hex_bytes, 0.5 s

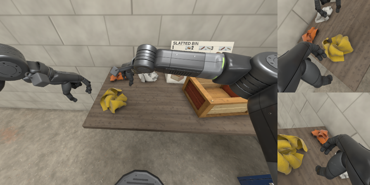R -61 306 401, -8 98 18, -50 -20 84, 40, tips 15 19 124, 23 75 126, 6 74 125, -10 40 66, -21 39 59. L -262 303 292, -1 100 -2, -53 -2 -85, 50, tips 15 -15 124, 24 -80 125, 6 -79 125, -10 -40 66, -22 -39 60. Base. Head 3 35. Camera 469, 0 70 71, 100 1 0

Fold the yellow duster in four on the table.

965AE6BA868F7B29DE94B80080080080080080080080080080180F80080080080068B90378C83C7F596B7AD800800800800800800800800800800800800800800800800800800800800
